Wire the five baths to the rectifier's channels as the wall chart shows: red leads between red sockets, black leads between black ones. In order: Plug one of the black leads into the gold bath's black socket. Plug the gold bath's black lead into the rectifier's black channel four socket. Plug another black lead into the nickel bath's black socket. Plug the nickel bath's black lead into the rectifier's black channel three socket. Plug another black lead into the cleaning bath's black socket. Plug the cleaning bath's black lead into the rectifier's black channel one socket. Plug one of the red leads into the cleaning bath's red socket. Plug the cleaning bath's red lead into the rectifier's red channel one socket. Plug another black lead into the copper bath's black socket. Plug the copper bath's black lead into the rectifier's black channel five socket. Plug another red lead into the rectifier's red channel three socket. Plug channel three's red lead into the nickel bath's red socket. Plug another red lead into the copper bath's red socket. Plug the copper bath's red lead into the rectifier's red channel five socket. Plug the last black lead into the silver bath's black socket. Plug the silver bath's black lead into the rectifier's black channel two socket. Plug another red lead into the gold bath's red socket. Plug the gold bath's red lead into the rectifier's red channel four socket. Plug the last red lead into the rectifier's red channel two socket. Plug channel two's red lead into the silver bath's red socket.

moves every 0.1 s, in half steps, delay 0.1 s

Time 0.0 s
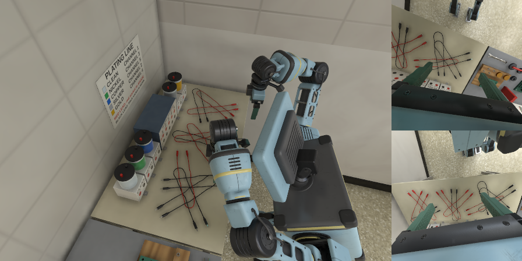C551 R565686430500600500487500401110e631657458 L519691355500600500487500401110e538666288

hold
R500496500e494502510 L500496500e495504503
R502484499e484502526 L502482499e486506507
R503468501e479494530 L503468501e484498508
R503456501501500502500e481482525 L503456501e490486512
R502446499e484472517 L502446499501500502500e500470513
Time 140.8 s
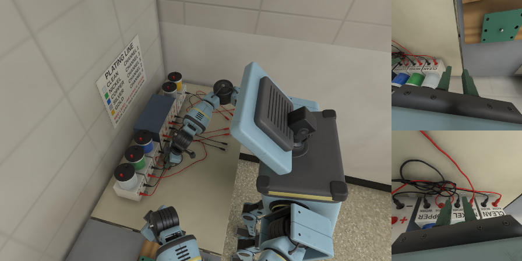C551 R465757403458590493518500402026e538688466 L458726315466591525442500419025e515678235

R545496535500442500500
R545496535500442500500e548496553
R545496535500442500500e549496549
R546496537499442498500e547502543
R548500538499442498500e544508538
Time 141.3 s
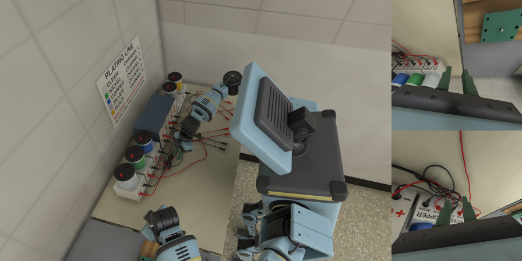C551 R478756414469590470570500428026e551688481 L458726315465590525442500419025e515677235

R548500538500442500500
R548502538500442500500
R548500538500442500500
R548502538500440500500
R548502538500440500500
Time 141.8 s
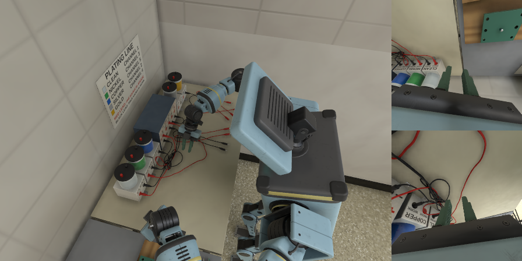C551 R490756423487590459595500469026e561691488 L458726315465590525442500419025e515677235

R549504540500442500500e522502512
R549502540500442500500
R549504540500442500500
R548506538500442500500
R548506538500442500500
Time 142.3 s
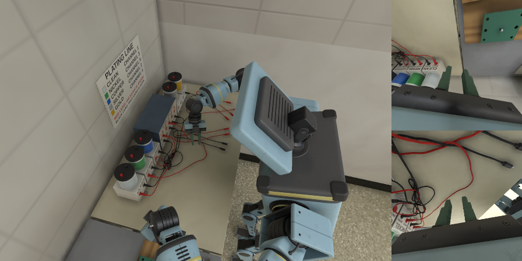C551 R505757435512590459596500528026e566693491 L458726315465591525442500419025e515677235

R546504539500442500500e510496506
R546506539500442500500e507494504
R544506538502442501500
R545508535502442501500
R545508535500442500500
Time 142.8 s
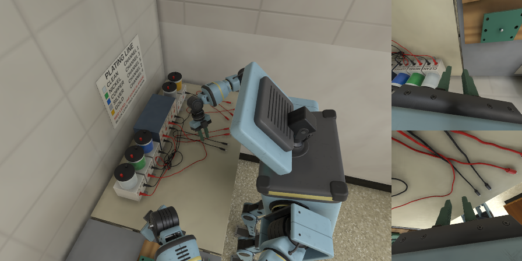C551 R516758444529591470572500570026e569693492 L458726315465590525442500419025e515677235

R543508536500442500500
R540508532500442500500e507496504
R540510532500444500500e507494504
R540510532500444500500e514496506
R545510535502442499500e519498507
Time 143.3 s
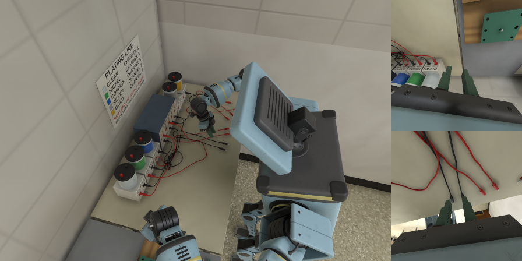C551 R528761454541591489526500597026e573692494 L458726315466591525442500419025e515677235

R551514540502442499500
R558520544500448500500
R560528543500466500500
R554532539500486500500
R534524524500496500500
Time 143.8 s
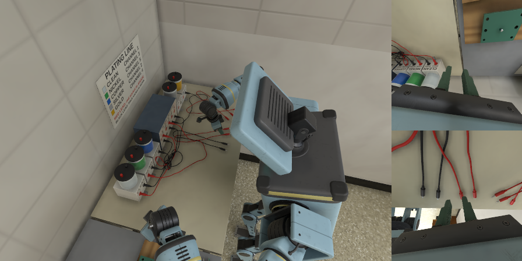C551 R542766464542591507483500599026e584693498 L458726315465591525442500419025e515677235

R513512509
hold
hold
hold
R508516500500502500500
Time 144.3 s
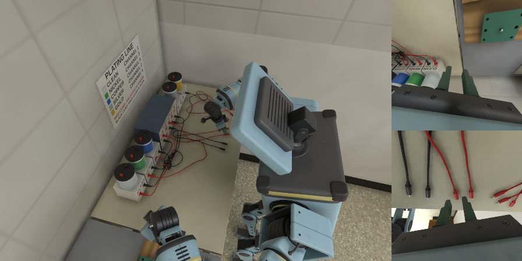C551 R545769466542591507482500598026e586694498 L458726315465591525442500419025e515677235

R516534500500504500500
R521542502
R518540503
R511526501
R506512500
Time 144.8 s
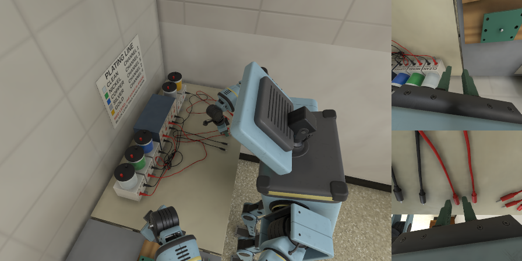C551 R549778467542591507484500599026e588697498 L458726315465591525442500419025e515677235

R502504499
hold
hold
R502504499500500500474
hold
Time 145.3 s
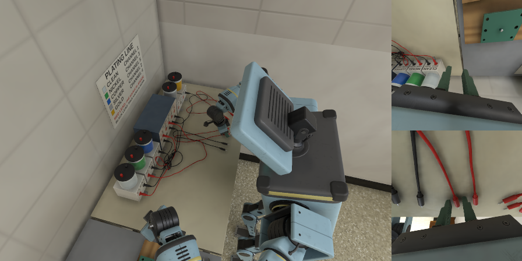C551 R549778467541591507484500599022e588697499 L458726315465591525442500419025e515677235

hold
hold
R500500500
R490478494
R475452486500504500500e481480497
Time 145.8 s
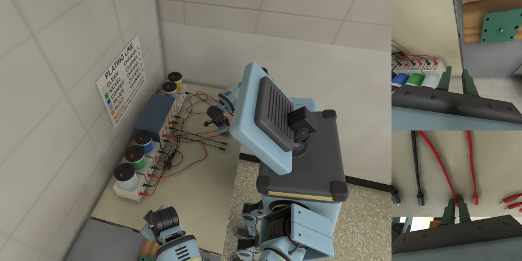C551 R549776466542591507484500599011e588697499 L458726315466591525442500419025e515677235

R455442473500518500500
R442448462499536498500
R442460464499550498500
R450474470500558500500
R458482474500560500500
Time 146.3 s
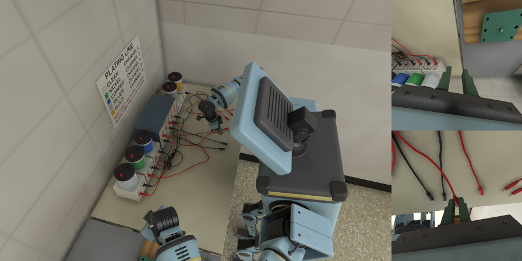C551 R535764458542591492519500598011e579693496 L458726315465591525442500419025e515677235

R460486476500560500500
R460486476500560500500e493494498
R458488476500560500500e496492499
R458488474500560500500e498496499
R455490473498560501500e498498499
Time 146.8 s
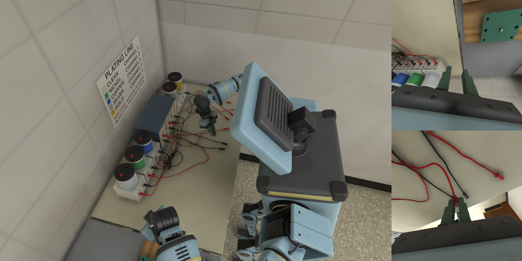C551 R523760451529591469573499568011e577693496 L458726315465590525442500419025e515677235

R455490473501560502500
R455492473500560500500
R455490471500560500500
R453492472500560500500
R455494471500560500500
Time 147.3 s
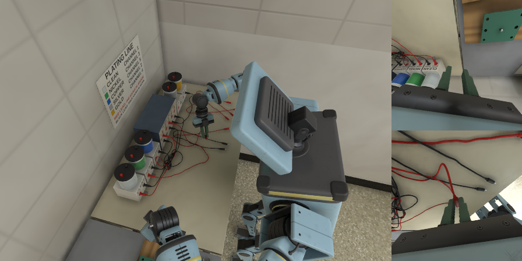C551 R512758444511591459597499524011e576693495 L458726315465591525442500419025e515677235

R455494471500560500500e493492498
R452496470501560502500e489490497
R452496470501558502500e486492496
R453498472500560500500e481494493
R453496472500560500500
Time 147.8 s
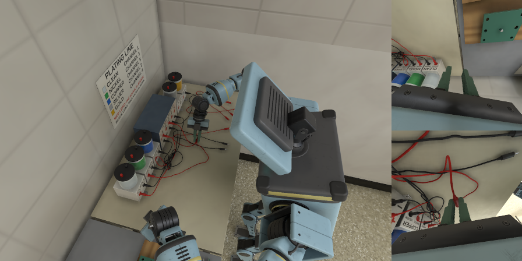C551 R499757436487591460595500469011e572691494 L458726315465590525442500419025e515677235

R455500471500560500500
R455500471500560500500
R453500472500560500500
R455502471500562500500
R457504473500562500500e455490473
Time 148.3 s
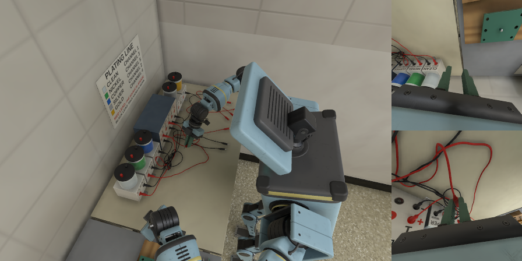C551 R486757428468591473564500423011e563689489 L458726315465591525442500419025e515678235

R458504474500560500500
R458504474500560500500
R460508476500562500500
R460508476500562500500
R458510474500560500500e441506446
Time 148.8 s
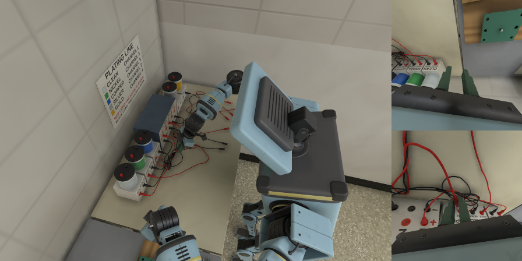C551 R475759422458591495513500401011e549690479 L458726315465591525442500419025e515677235

R450516470500560500500e436510433
R443526468500556500500e437518424
R446540469500536500500
R452548476500516500500
R471538487
